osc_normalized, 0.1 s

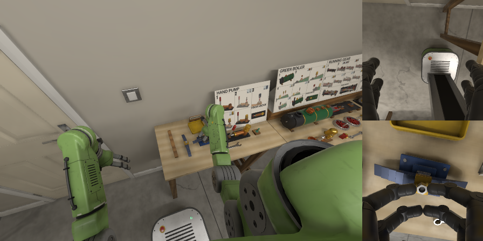R 483 -318 50, 0 0 -100, 23 -97 0, 13, tips 19 -15 130, 18 14 131, -18 8 131, -18 -8 131. L 402 221 173, 0 0 -100, 0 -100 0, 126, tips 18 74 147, 18 -74 147, -18 -74 147, -18 74 147. Base. Camera 106 -23 777, 61 -19 -77, -30 -95 0

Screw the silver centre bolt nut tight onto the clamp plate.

[0.000, 0.000, 0.000, 0.000, 0.000, 0.000, 0.90, 0.000, 0.020, -0.006, 0.000, -0.025, -0.012, 0.000, -0.004, -0.015, 0.000, 0.011, -0.015, 0.000, 0.000, 0.000, 0.000, 0.000, 0.000, -1.00, 0.000, 0.000, 0.000, 0.000, 0.000, 0.000, 0.000, 0.000, 0.000, 0.000, 0.000, 0.000, 0.000, 0.000, 0.000]
